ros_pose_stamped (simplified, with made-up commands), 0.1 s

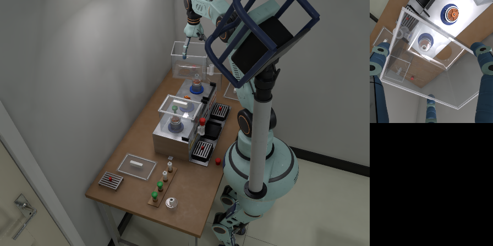R 393 -374 1167, 0 0 -100, 97 24 0, 139, tips 0 -78 148, 68 38 147, -67 38 147. Base. Camera -87 936 2078, 26 -64 -72, -93 -36 -2
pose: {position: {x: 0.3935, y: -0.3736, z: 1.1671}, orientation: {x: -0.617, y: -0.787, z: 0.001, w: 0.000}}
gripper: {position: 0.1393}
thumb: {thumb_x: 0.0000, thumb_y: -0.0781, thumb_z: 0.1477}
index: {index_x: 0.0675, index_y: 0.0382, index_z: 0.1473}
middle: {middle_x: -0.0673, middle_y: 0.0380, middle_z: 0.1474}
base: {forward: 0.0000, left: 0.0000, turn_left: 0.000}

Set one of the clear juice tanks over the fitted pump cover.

pose: {position: {x: 0.3630, y: -0.3963, z: 1.1581}, orientation: {x: -0.671, y: -0.742, z: 0.001, w: 0.000}}
gripper: {position: 0.1245}
thumb: {thumb_x: 0.0000, thumb_y: -0.0642, thumb_z: 0.1509}
index: {index_x: 0.0395, index_y: 0.0272, index_z: 0.1523}
middle: {middle_x: -0.0393, middle_y: 0.0270, middle_z: 0.1524}
